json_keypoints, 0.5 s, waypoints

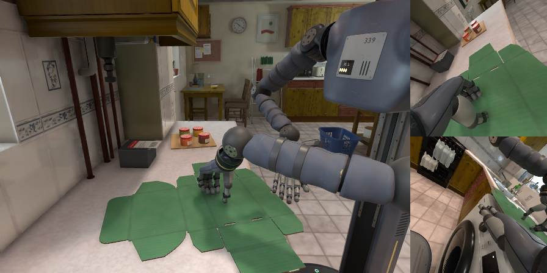R 235 -53 853, 10 17 -98, 51 84 19, 29, tips 55 104 74, 27 143 97, 5 153 102, -18 145 97, -39 120 88. L 500 -13 927, 0 1 -100, -21 98 1, 35, tips 15 -21 124, 21 -70 125, 4 -71 125, -12 -73 122, -27 -74 109. Base. Camera 680 547 1305, -22 -92 -32, -97 24 -1
{"right": {"points": [223.8, -73.5, 971.2, 222.9, -74.1, 848.7, 247.9, -32.8, 858.2], "thumb": [55.1, 103.9, 74.1], "index": [26.6, 143.2, 96.6], "middle": [4.7, 153.1, 102.2], "ring": [-17.8, 145.1, 97.4], "little": [-39.4, 120.4, 88.4]}, "left": {"points": [500.2, -13.8, 1047.4, 494.5, 13.8, 927.5, 506.3, -39.9, 927.2], "thumb": [15.4, -20.9, 124.4], "index": [21.1, -70.5, 125.0], "middle": [3.7, -71.3, 125.1], "ring": [-12.4, -72.6, 121.7], "little": [-27.5, -74.2, 109.2]}, "base": [0.0, 0.0, 0.000]}

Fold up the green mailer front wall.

{"right": {"points": [230.1, -74.8, 970.8, 229.6, -73.9, 848.3, 255.0, -32.4, 858.6], "thumb": [55.5, 103.5, 74.2], "middle": [4.8, 153.1, 102.2], "ring": [-17.9, 145.0, 97.5], "little": [-39.8, 122.4, 86.0]}, "left": {"points": [501.3, -13.0, 1033.5, 494.4, 16.9, 914.2, 506.5, -37.8, 912.9], "thumb": [15.3, -22.6, 124.4], "index": [21.1, -75.7, 126.8], "middle": [3.2, -74.7, 126.0], "ring": [-12.4, -72.7, 121.7], "little": [-27.4, -74.7, 109.5]}}
